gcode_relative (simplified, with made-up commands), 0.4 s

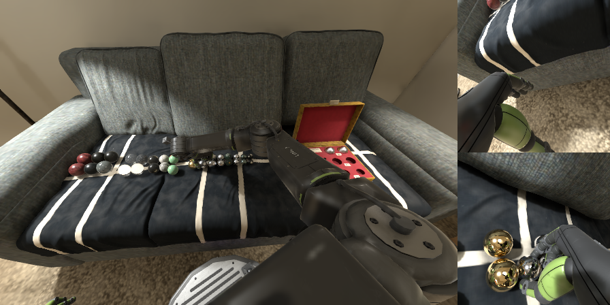R 579 -174 18, 0 -1 -100, 49 -87 0, 22, tips 15 21 124, 16 72 125, 7 43 68, -10 40 60, -21 40 54. L 264 350 -27, 0 0 -100, -100 0 0, 96, tips 15 12 123, 21 -106 124, 4 -106 125, -13 -107 122, -28 -104 102. Base. Head -30 45. Camera 90 -40 580, 61 -35 -71, -50 -87 0

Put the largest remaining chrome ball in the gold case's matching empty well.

T1 G91 G1 X-0.7 Y-1.5 Z21.0 A0.0 B0.0 C0.0 S6.8
T1 M100 (thumb) -1.0 -8.3 3.0
T1 M100 (index) -0.7 8.1 4.0
T1 M100 (middle) 0.0 0.1 -3.9
T1 M100 (ring) 0.0 0.1 -0.9
T1 M100 (little) -1.0 0.6 -2.6
